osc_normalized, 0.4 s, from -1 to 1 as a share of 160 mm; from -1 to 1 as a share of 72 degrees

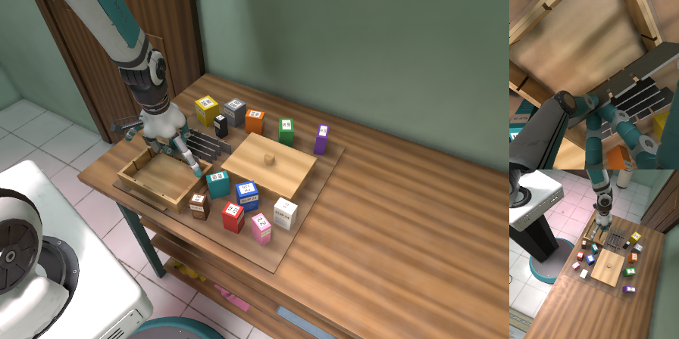R 435 256 108, 10 8 -99, 97 21 11, 1, tips 0 -6 146, 112 -36 129, 6 8 145, -6 8 145, -112 -36 129. Base. Camera 149 -304 685, 48 46 -75, 68 -73 -1

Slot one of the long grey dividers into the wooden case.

[-0.006, -0.006, -0.048, -0.034, 0.092, -0.014, 1.00, 0.000, 0.000, 0.000, 0.000, 0.000, 0.000, 0.000, 0.000, 0.000, 0.000, 0.000, 0.000, 0.000, 0.000, 0.000, 0.000, 0.000, 0.000]
